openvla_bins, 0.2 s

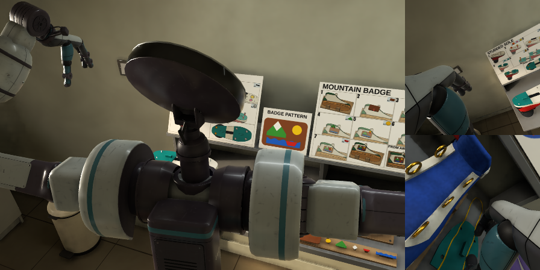R 1010 392 1354, 35 83 43, 40 -55 74, 26, tips 24 26 133, 25 90 135, 9 54 93. L -421 -212 1353, 10 82 56, -24 56 -79, 119, tips 21 14 152, 30 -130 154, 6 -130 154. Base. Camera 1216, -10 -82 -56

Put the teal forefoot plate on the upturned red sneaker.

129 138 135 129 129 129 56 128 128 128 128 128 128 128 128 128 128 128 128 128 128 128 255 128 128 128 128 128 128 128 128 128 128 128 128
